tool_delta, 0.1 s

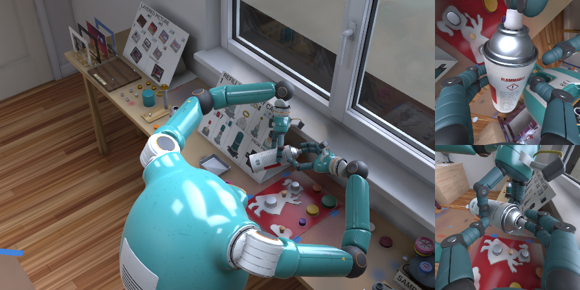R 268 1283 1345, -70 29 65, 66 -7 74, 59, tips 0 -39 145, 12 38 146, -12 37 146. L 201 1313 1371, -8 88 -46, -1 -46 -89, 59, tips 0 38 145, 12 -37 147, -12 -38 147. Base. Camera 1562, -1 68 74, 100 1 0

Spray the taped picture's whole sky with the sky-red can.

R501488522503505498485t500500500i500500500m500472495 L492494495505501499485t500465489i500528493m500530493 B500500500
